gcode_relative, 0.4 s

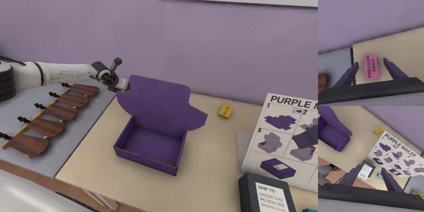R 401 -207 331, 26 1 -97, 47 -87 12, 80. L 672 419 41, 57 -1 -82, -2 -100 0, 95. Base. Camera 145 29 569, 65 25 -71, 36 -93 0

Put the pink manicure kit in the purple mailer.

T2 G91 G1 X1.3 Y0.9 Z-19.6
